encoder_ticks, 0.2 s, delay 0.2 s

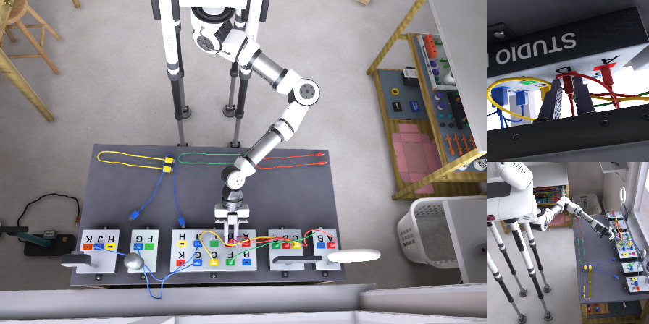R joints -61 81 108 108 -26 -48 -72, 862 37 845, 78 -5 -63, 6 100 0, 19. Torso joints 667. Base. Camera 1049 -52 1980, -38 13 -92, 8 99 10
1353,2968,3274,3279,1752,1498,1229,19,667,0,0,2048

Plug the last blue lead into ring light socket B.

1329,2988,3259,3328,1732,1474,1232,19,667,0,0,2048
